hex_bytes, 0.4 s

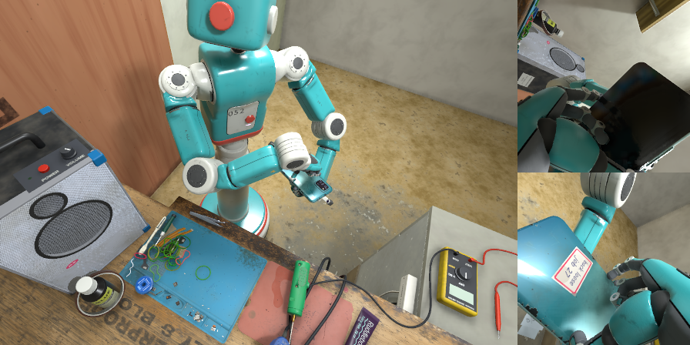R 153 549 390, 0 100 -5, 82 3 57, 38, tips 10 -2 75, 10 64 76, 4 29 49, -7 26 44, -14 26 40. L 162 556 376, 2 -100 -6, 84 -2 54, 48, tips 10 10 79, 14 -72 81, 4 -24 68, -7 -24 68, -17 -62 71. Camera 651, 6 81 58, 100 -7 0

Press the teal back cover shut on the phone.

7F57FF780800800800630800800800800800800800800800800800800800800800800800800800800800782800800800800800800800800800800800800800800800
